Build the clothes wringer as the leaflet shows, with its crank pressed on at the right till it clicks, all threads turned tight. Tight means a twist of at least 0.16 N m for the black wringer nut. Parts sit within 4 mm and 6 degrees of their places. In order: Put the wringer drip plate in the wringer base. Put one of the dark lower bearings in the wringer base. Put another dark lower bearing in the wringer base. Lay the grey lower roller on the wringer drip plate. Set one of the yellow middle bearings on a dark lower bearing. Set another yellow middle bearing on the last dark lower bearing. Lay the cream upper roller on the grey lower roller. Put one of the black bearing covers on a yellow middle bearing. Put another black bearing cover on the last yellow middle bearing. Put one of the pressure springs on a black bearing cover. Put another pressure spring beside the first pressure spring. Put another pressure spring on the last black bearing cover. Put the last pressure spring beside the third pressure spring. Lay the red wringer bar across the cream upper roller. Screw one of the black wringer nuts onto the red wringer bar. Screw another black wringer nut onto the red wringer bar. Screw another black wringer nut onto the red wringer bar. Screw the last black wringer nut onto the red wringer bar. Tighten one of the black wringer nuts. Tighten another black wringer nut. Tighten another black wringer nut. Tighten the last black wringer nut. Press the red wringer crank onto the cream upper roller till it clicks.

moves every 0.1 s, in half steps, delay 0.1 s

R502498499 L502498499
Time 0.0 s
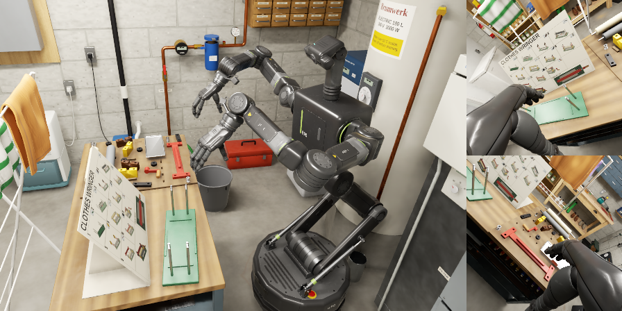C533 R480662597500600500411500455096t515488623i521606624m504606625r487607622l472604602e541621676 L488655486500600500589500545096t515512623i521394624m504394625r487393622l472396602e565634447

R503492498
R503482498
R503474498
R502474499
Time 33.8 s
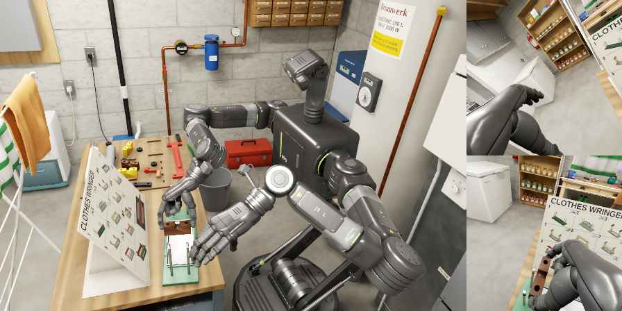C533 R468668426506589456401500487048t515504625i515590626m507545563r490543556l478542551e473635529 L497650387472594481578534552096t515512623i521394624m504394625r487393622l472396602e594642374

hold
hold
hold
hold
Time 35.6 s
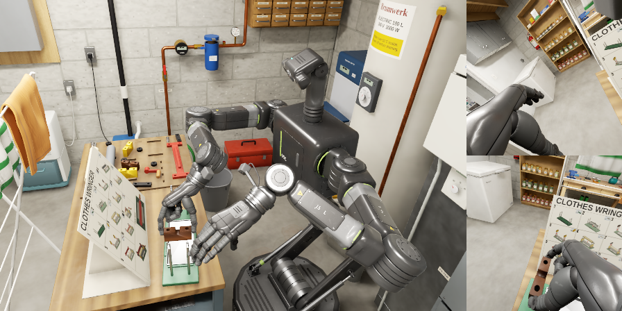C533 R469670421506589456401500486048t515504625i515590626m507545563r490543556l478542551e476636524 L497650387471594481578534553096t515512623i521394624m504394625r487393622l472396602e595642374

R500514500
R502514503
R502512503
hold
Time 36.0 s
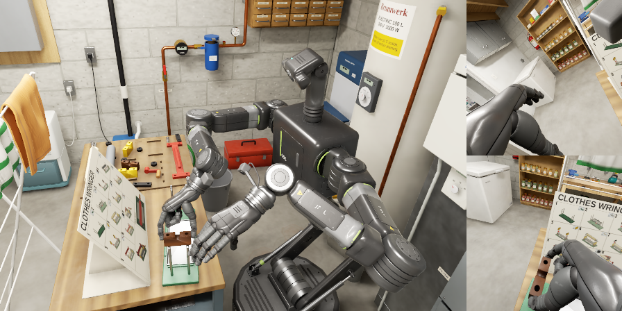C533 R469673420506589455401500487048t515504625i515590626m507545563r490543556l478542551e476638523 L497650387471594481578534552096t515512623i521394624m504394625r487393622l472396602e595642374

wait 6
R501496502
hold
hold
hold
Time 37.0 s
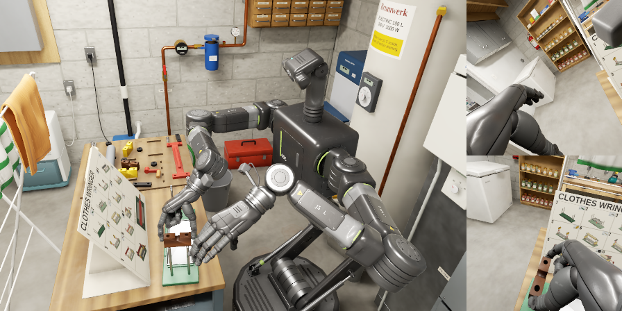C533 R469674420506589455401500487048t515504625i515590626m507545563r490543556l478542551e476638523 L497650387471594481578534553096t515512623i521394624m504394625r487393622l472396602e595642374

R502518503
R502542503
R500564504e499530498
R499570503500500500500e501532497
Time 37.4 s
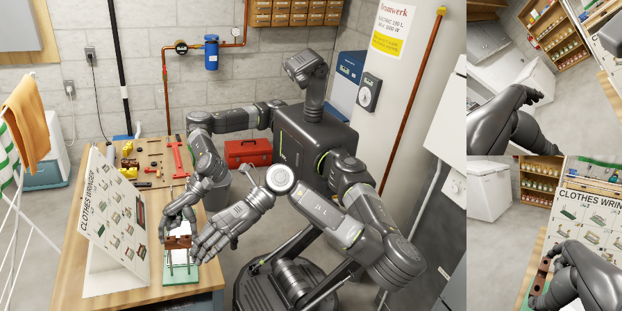C533 R469678420506589455401500487048t515504625i515590626m507545563r490543556l478542551e476641523 L497650387471594481578534553096t515512623i521394624m504394625r487393622l472396602e595642374

R499576503e502538496
R501576502e503542498
R502574503e505542497
R502570503e507540496
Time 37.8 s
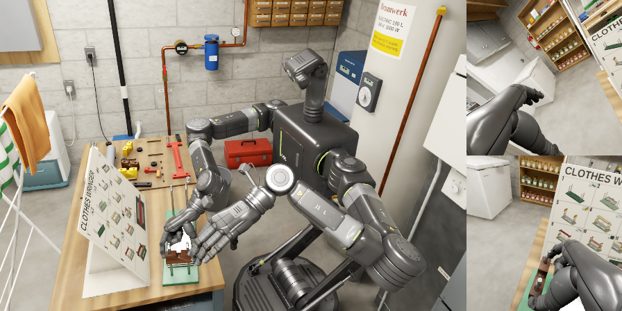C533 R469693420506589455401500487048t515504625i515590626m507545563r490543556l478542551e476648523 L497650387471594481578534553096t515512623i521394624m504394625r487393622l472396602e595642374

R501554502e507532496
R501538502t501510500i501490500e505522497
R502518503t500503500i500497500
R502506503t500499500i500501500
